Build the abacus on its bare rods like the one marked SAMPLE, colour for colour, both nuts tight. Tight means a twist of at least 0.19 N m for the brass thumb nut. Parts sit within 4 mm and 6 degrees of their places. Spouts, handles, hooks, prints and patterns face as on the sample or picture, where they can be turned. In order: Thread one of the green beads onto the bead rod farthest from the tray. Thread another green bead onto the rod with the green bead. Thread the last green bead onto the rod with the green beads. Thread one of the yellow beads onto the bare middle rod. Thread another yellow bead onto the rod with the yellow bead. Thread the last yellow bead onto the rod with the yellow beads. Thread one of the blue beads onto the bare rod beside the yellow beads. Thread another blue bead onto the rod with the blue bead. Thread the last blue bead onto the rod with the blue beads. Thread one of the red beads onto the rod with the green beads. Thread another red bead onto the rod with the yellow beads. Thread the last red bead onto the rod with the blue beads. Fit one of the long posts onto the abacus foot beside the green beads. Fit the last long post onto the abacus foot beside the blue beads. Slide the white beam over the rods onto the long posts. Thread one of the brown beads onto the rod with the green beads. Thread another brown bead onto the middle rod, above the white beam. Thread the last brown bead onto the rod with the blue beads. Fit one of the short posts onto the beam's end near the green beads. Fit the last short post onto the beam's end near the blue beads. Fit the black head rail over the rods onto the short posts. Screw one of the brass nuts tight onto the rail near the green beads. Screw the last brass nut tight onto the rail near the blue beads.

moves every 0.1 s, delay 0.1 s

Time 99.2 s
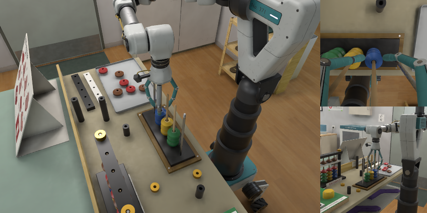C546 R501658410500600500509500600052t500468699i527517700m471517700e470584492

R501426502500499500500t500496500e498463503
R498426506
R494429512500498500500
R484444527500496500500
R475463542501494500500
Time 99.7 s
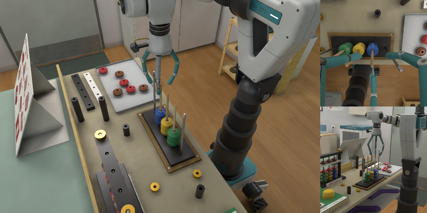C546 R499630412500600500507500600062t500463699i532519699m468519700e470570495

R467486553501492500500
R465503557500491500500
R465522555500491500500
R468536551500491500500
R471546546501491501500
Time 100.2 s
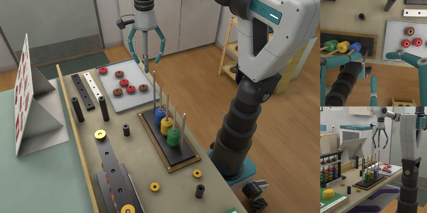C546 R486628432500600499496501600062t500463699i532519699m468519700e484572521

R473552542501491501500
R474554541500491501500
R475556540500491501500
R475556539500491501500
R477557538500492501500
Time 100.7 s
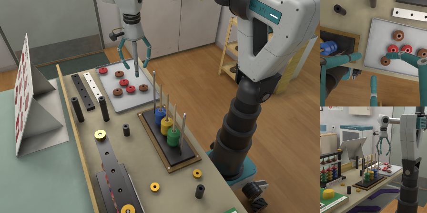C546 R475649449500600500484500599062t500463699i532519699m468519700e498576536

R478557535500492501500
R481556531500493501500
R486550523
R491541516500497501500
R496526508
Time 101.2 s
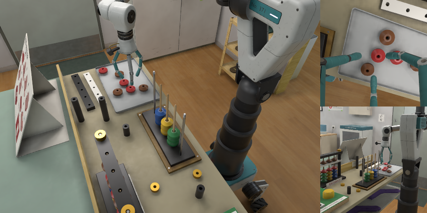C546 R466671462500600500475500597062t500463699i532519699m468519700e503578540

R499513503
R501504500
hold
hold
hold
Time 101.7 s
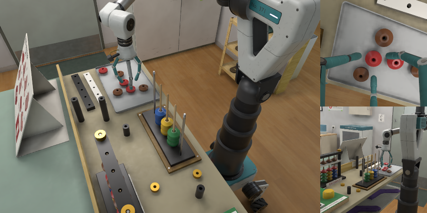C546 R466677463499600500474500597062t500463699i532519699m468519700e503579540

R502511499t500504501i496497500m504497500
R503522500e496503496
R503528500t500505500i496497500m504497500
R502524500t500506500i496498500m505498500
R502515499500500500500t500506500i495498500m505498500
Rt500505500i495498500m505498500
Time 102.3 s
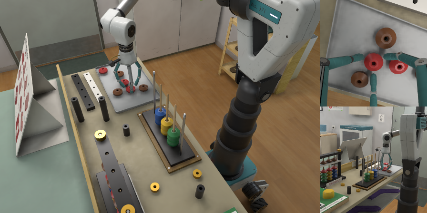C546 R466685463500600500474500597047t500471700i526515700m474515700e502580538

R501502500t500506500i496497500m504497500
R501500500t500502499i498499499m502499499
Rt500506498i492495498m508495498
Rt500511496i485491495m515491495
Rt500514496i482489494m518489494
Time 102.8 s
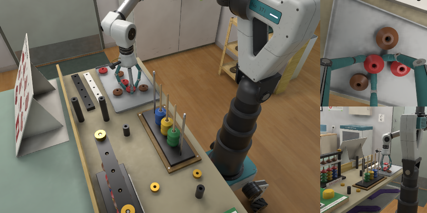C546 R466686463500600500474500597040t500474699i523514699m477514699e501580538

hold
hold
R502485498i483490495
R504470495
R508452487500502500500
R513441480501503499500
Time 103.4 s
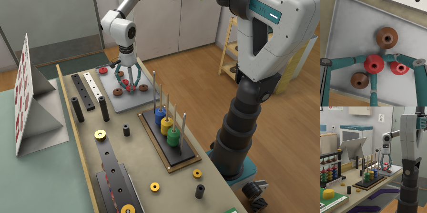C546 R466681463500600500474500597040t500475699i523514699m477514699e502579539

R517436473501504499500
R520436468501505499500
R522437465500506500500
R523437463500506500500e480493483
R523438463500506500500e477490480
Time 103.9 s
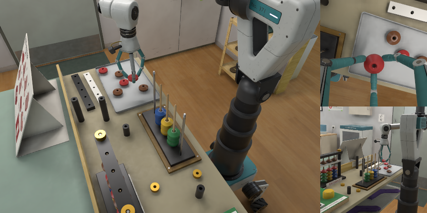C546 R473657452500600500480500598040t500475699i523514699m477514699e497577535

R523438462500506500500
R524439462500506500500
R525439461500506499500
R526441459501506499500
R528445456501506499500
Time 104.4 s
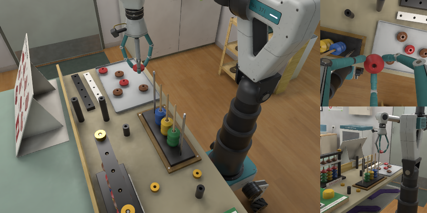C546 R482633437500600500489500599040t500475699i523514699m477514699e485572522

R531456450501506500500
R534469445500507500500e466483440
R537485441500507500500
R538497438500507500500
R539506437500506500500
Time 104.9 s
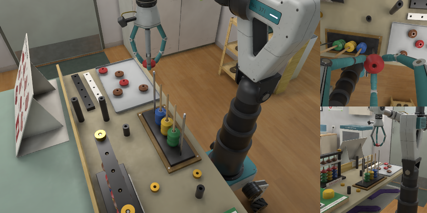C546 R494619416500600500498500600040t500475699i523514699m477514699e470566495

R539511437500506500500
R539514438499506500500i482491495
R537517441499506500500
R531518451499505500500e496504444
R524518463
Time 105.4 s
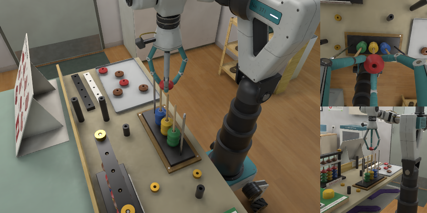C546 R509624392500600501506499600040t500475699i523514699m477514699e465566463

R515513479
R508507490
hold
hold
hold
